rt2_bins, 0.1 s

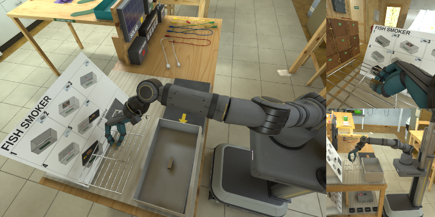R 669 260 156, -2 59 -81, 100 0 -3, 7, tips 13 28 104, 20 48 105, 5 48 105. Base. Camera 428 431 655, 20 -55 -81, -96 -26 -6

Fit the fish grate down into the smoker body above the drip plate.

0 114 128 136 123 133 128 255 128 128 128 128 128 128 128 128 128 128 128 128
